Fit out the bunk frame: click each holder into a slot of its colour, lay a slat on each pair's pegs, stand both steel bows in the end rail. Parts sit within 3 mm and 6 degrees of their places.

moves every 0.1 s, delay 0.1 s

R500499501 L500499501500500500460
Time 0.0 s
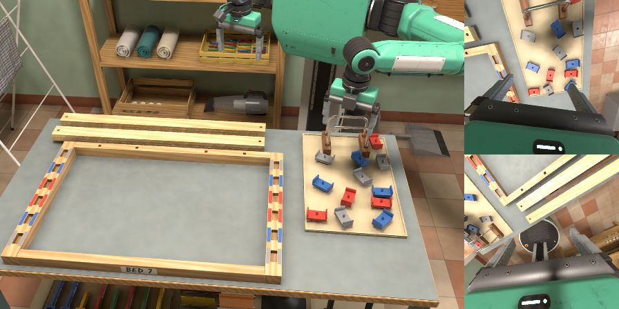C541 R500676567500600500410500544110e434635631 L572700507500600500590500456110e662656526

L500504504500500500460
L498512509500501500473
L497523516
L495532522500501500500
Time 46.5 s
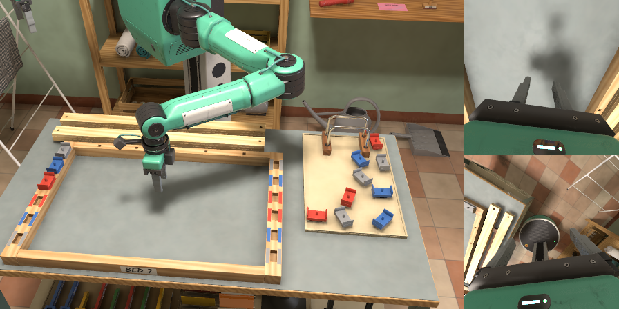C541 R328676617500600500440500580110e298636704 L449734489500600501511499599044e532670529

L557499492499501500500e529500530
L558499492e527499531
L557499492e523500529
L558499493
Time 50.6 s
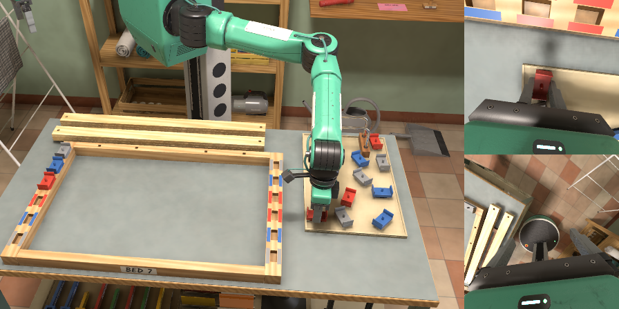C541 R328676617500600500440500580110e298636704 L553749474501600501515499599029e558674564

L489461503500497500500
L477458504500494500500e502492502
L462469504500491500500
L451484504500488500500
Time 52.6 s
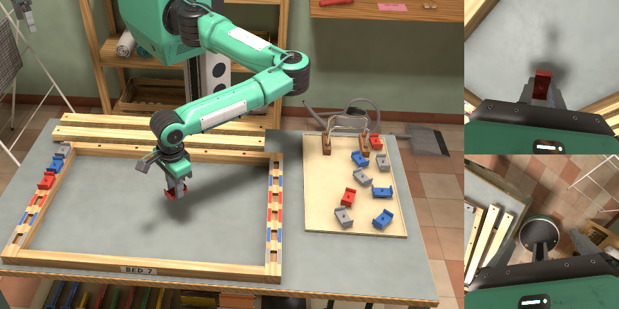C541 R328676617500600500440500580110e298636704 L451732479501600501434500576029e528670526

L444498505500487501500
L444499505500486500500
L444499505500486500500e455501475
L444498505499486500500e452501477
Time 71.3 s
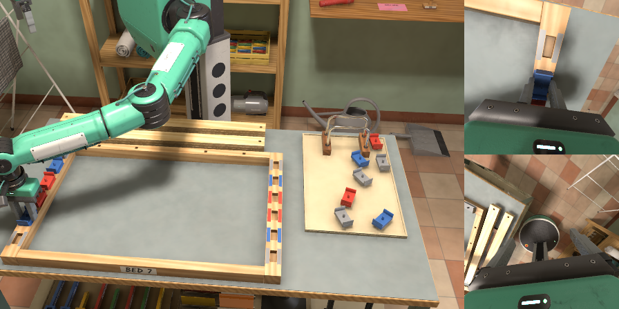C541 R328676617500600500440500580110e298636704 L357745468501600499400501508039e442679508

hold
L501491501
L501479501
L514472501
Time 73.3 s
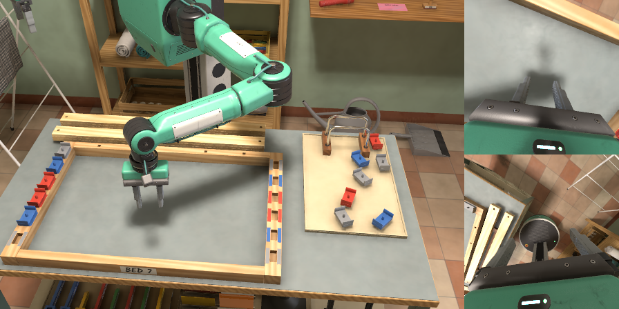C541 R328676617500600500440500580110e298636704 L447734469501600491400500493045e526671524

Re500500499 L557499502499497499500e535498528
L557499502498497500500
L557498501498497500500
L558498502498497499500
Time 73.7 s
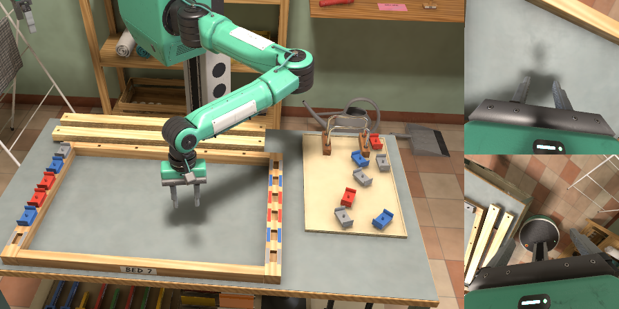C541 R328676617500600500440500580110e298636704 L468734470501599489401500489045e537670533

L557499502499497499500
L557499502499497500500e524500531
L556499501498497500500
L557498501498497500500
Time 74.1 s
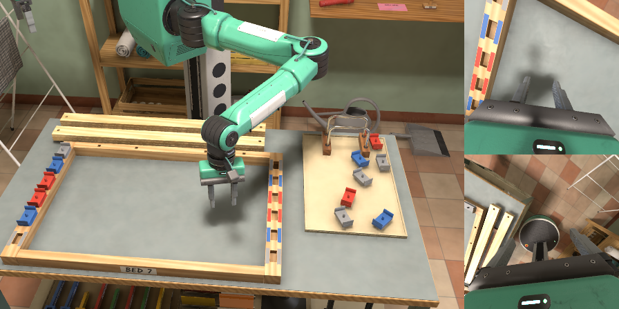C541 R328676617500600500440500580110e298636704 L492734470502599487401500485045e549668547

L557498502498497499500
L557499502e515501527
L557499502499498499500
L557499501498497500500
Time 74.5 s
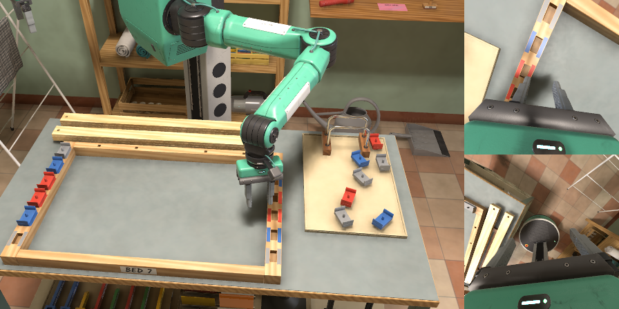C541 R328676617500600500440500580110e298636704 L516734470503599485402500481045e556668560

L557499502498496499500
L557498502498497499500e508501520
L557498502498497499500e506504515
L557499502498497500500e505504513
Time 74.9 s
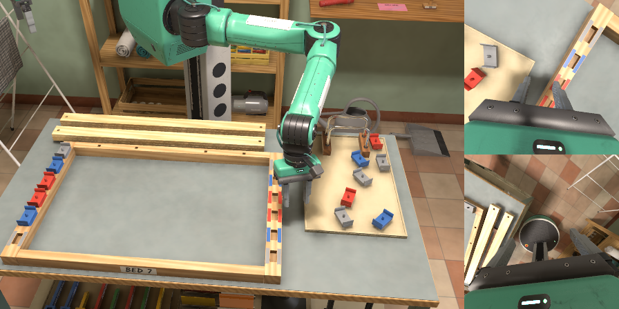C541 R328676617500600500440500580110e298636704 L543734471505598483403500476045e561668571

L557499501498497500500e504505511
L554502501498497499500e503506507
L548507502e500506502
L535512502499498499500
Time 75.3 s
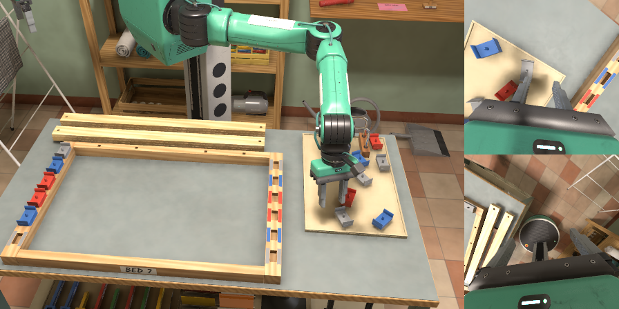C541 R328676617500600500440500580110e298636704 L565736471506598481404500473045e562670574

L520514501
L507510501
hold
L500500501
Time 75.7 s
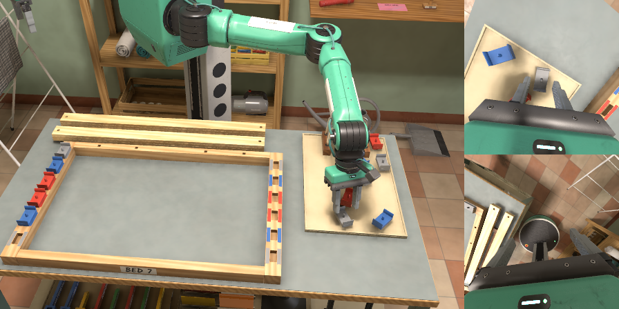C541 R328676617500600500440500580110e298636704 L571740471506598481404500471045e562672574

L500499501
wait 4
L499499501
hold
hold
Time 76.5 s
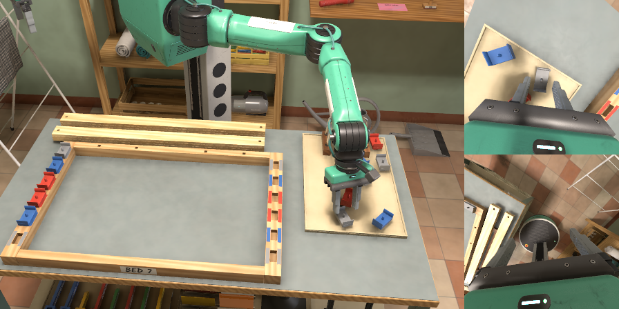C541 R328676617500600500440500580110e298636704 L571740471506598481404501471045e562672574

L500500501
L500508501500501500500
L500517501
L500519501
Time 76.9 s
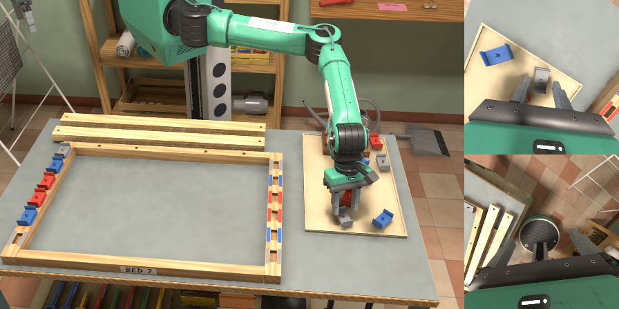C541 R328676617500600500440500580110e298636704 L570744471506598481404501472045e562673573

L501516501e499510499
L500508501e499506498
L500502502e500504500
Re499499499 Le500500499
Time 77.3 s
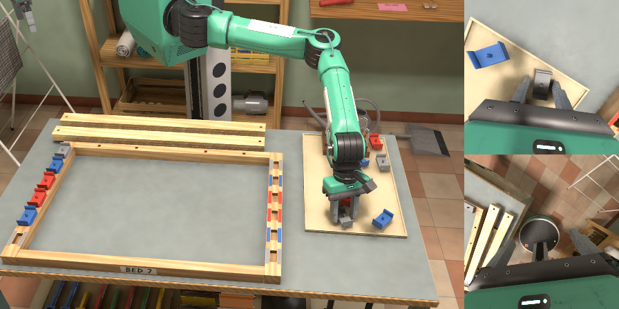C541 R328676617500600500440500580110e298636704 L571749471506598481404501472045e562675573

hold
hold
L500500501500500500460
L500498501500500500460
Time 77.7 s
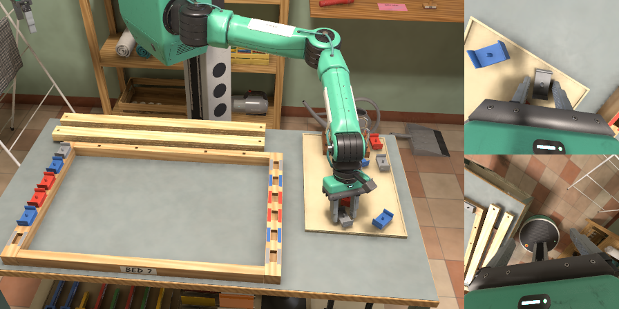C541 R328676617500600500440500580110e298636704 L571749471506598481404501472041e562675573

L500499501500500500460
hold
L500499501
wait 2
L500487501
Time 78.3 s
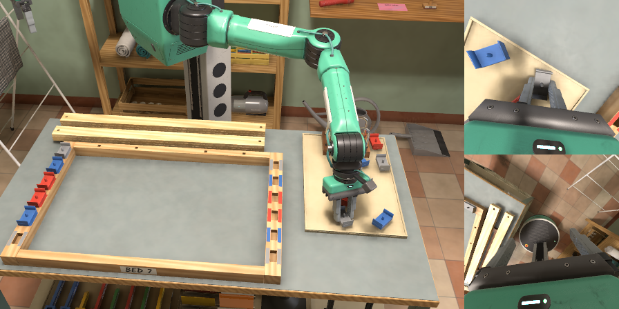C541 R328676617500600500440500580110e298636704 L571749471506598481404501472029e562675573

L498474501
L489462501500501500500
L477459500e500487501
L463468498499502500500e500491498
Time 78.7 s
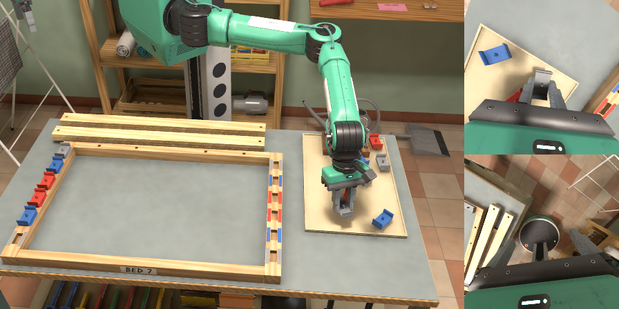C541 R328676617500600500440500580110e298636704 L566736471506598481404501473029e562670574

L452483496500503500500e497495492
L446493495500503501500e496496489
L443499496500503501500e495500486
L444498497500502500500e494499484
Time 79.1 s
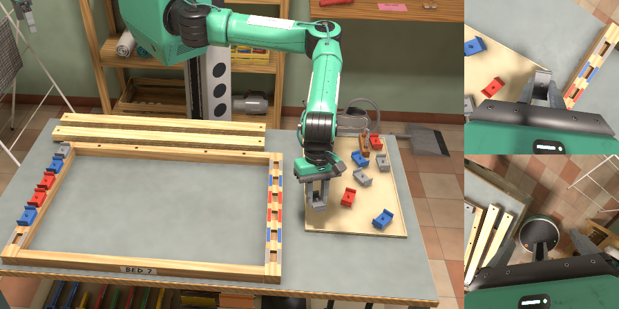C541 R328677617500600500440500580110e298636704 L547732469505598480403501476029e561668572

L444499497500503500500
L445499497
L444498496500503501500
L445499496500503500500e488502475
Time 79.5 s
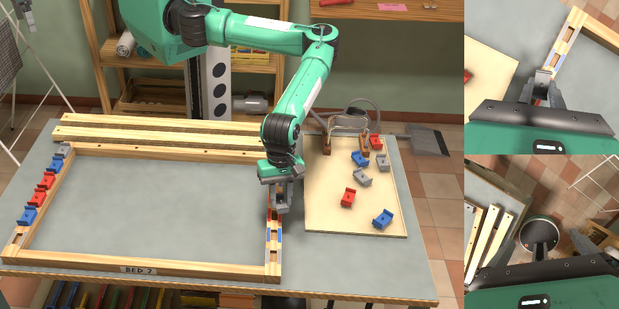C541 R328676617500600500440500580110e298636704 L524732467505598480402501480029e558667564

L445499496500503500500e485503472
L445499496500503501500e483504470
L444498497500503501500e482504471
L444497496500503500500
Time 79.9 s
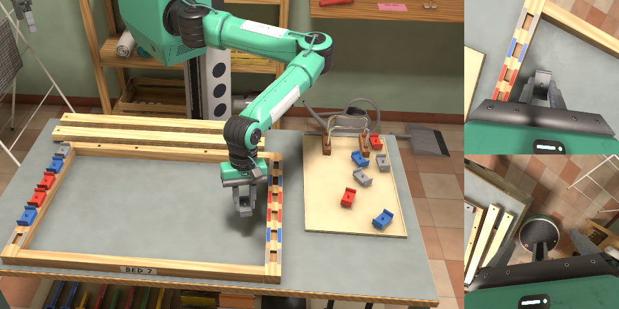C541 R328676617500600500440500580110e298636704 L497731464503598480401500485029e551668550

L444499497500503500500
L445498496
L445499497499502500500
L444499497500503500500
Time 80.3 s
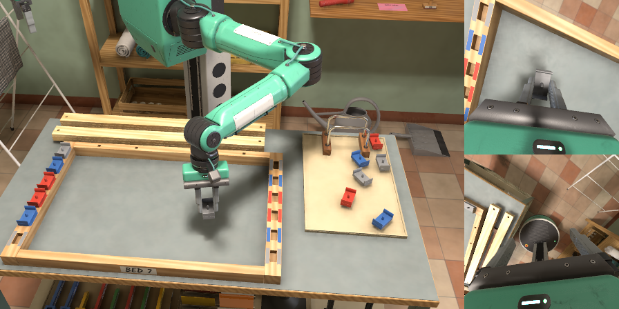C541 R328676617500600500440500580110e298636704 L474732462503598480401501488029e540669537

L444499496500503500500
L445499496500503500500
L444498497499503501500
L444498497499503501500
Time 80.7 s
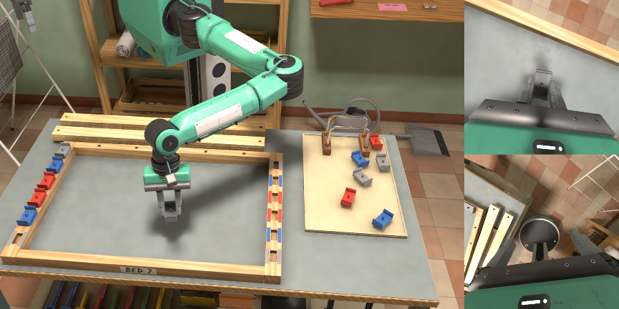C541 R328676617500600500440500580110e298636704 L453732460502598480400501492029e529671527

L445498497500503500500e457504472
L444498496500503500500e454502473
L445498496499503500500e453501476
L445499496499503500500
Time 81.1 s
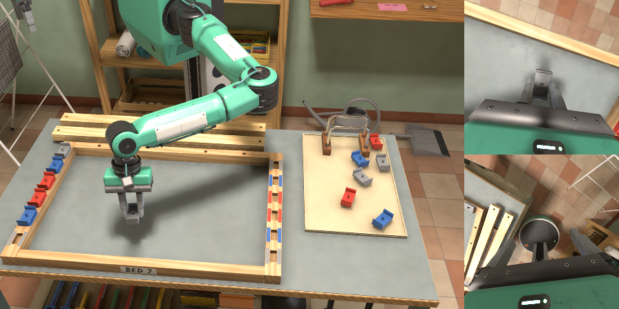C541 R328677617500600500440500580110e298636704 L426732457501598480400501497029e508673513

L445498497
L445498497500502501500
L444498497500503501500
L444498497500503500500
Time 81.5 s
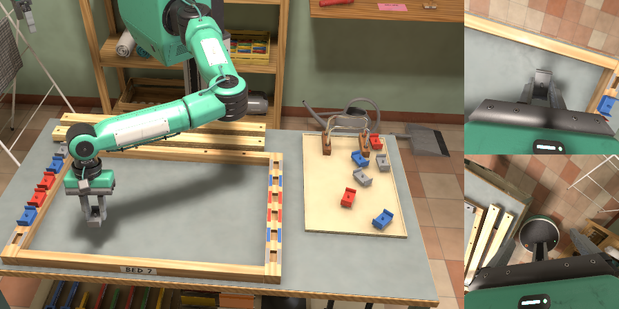C541 R328676617500600500440500580110e298636704 L403732455500598480400500500029e487674507

L444498497499503500500
L445498496499503500500e443499496
L445499496499503501500
L445499497499503501500
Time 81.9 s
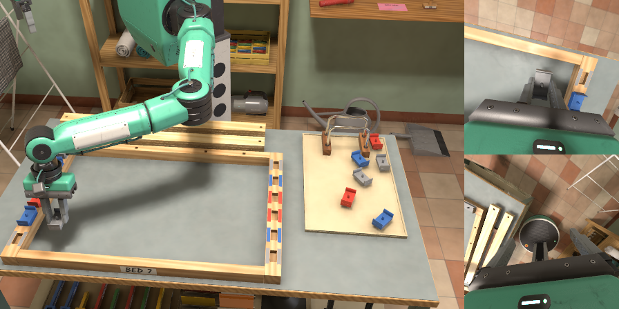C541 R328676617500600500440500580110e298636704 L382732453500598480400501504029e470675505

L446501497499503500500
L451507497
L460514498499502500500
L477518499
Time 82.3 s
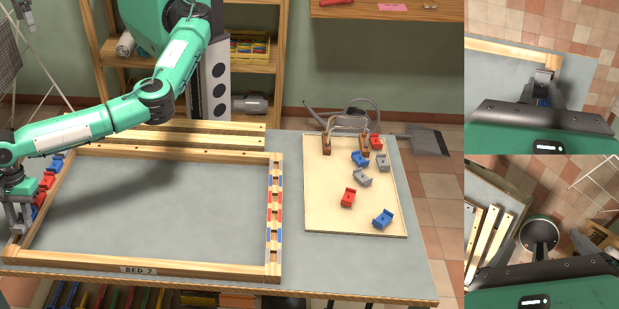C541 R328676617500600500440500580110e298636704 L360734452499598480400501507029e446675507

L491516500
L500510501500500501500
hold
hold
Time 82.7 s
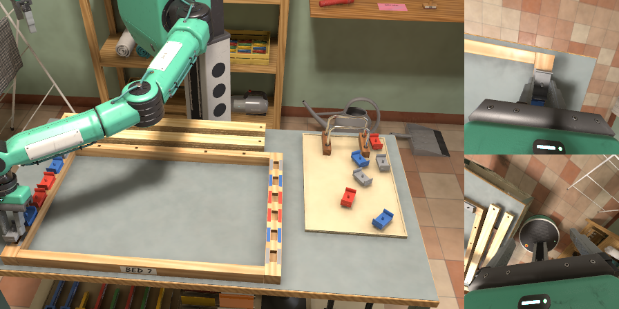C541 R328676617500600500440500580110e298636704 L356740451499598479400500508029e438679509

L500498501
hold
L500500501
L501502501499500500500
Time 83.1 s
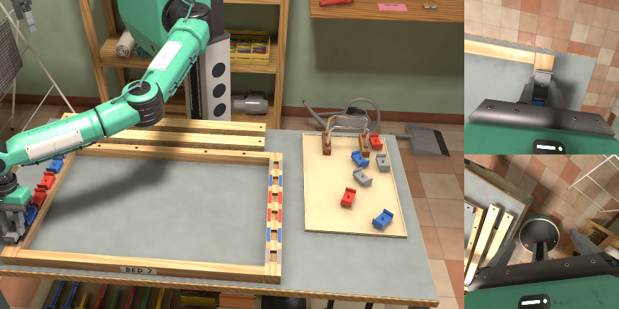C541 R328676617500600500440500580110e298636704 L356740451499598479400500508029e438679509

L501504501
L501505501
L501507501
L501509502
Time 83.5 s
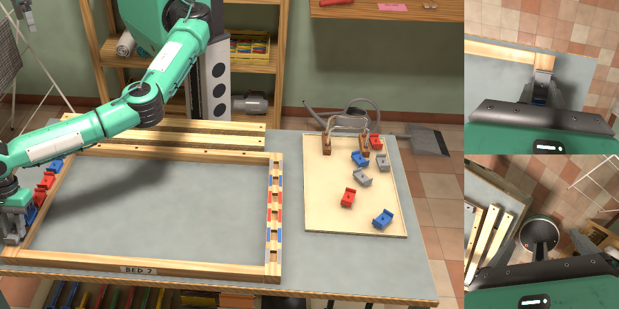C541 R328676617500600500440500580110e298636704 L356743451499598478400500508029e438680509

L500517502
L500524501
L500523501
L500517501
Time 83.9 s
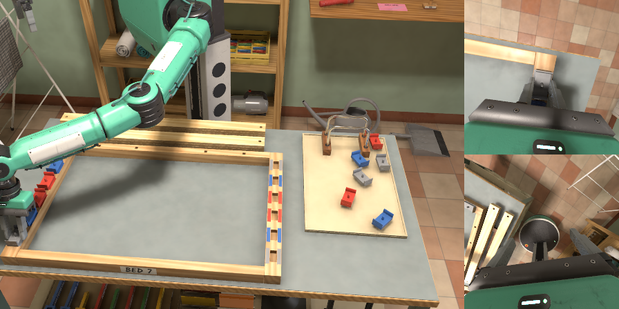C541 R329676618500600499440500580110e298636704 L356745451498597477400500508029e437681510

L501508501
L501499501
L501496501
hold
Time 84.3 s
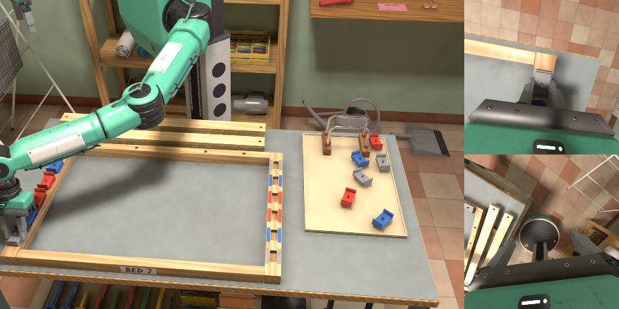C541 R328677616500600500440500580110e298636704 L356745451499598478400501508029e438681509

hold
hold
L501498502500500500500
hold
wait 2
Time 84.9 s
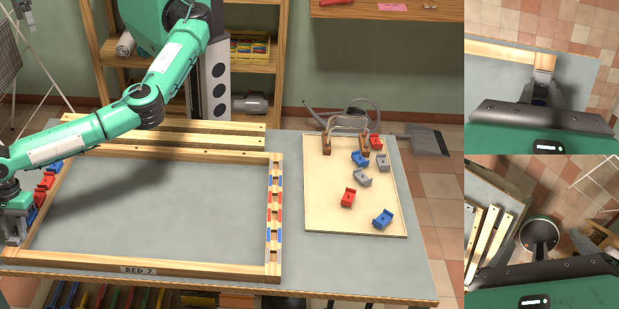C541 R328676617500600500440500580110e298636704 L356745451499598478400500508029e438681509

hold
hold
hold
hold
L501498502500500500513
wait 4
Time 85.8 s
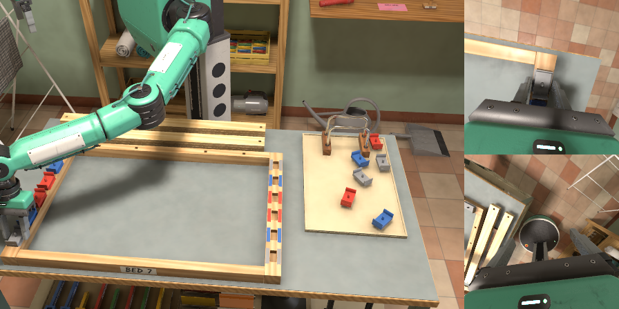C541 R328676617500600500440500580110e298636704 L356745451499598478400500508042e438681509

L500492501
L500481501501501500500
L500468502503501500500
L501461503507500499500
L501465504510500499500
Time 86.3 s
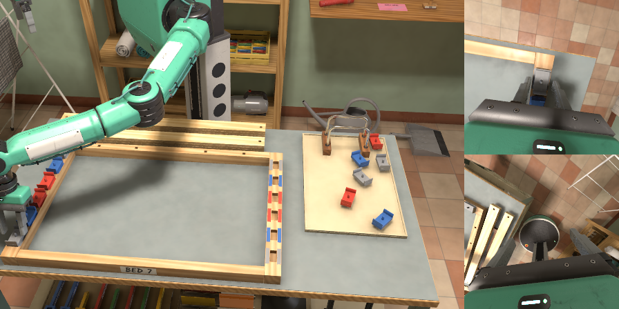C541 R328676617500600500440500580110e298636704 L356736451499598481400500509042e437676509

L501479504512500499500
L500491504511500499500
L500497504508500499500
L501498504505500499500
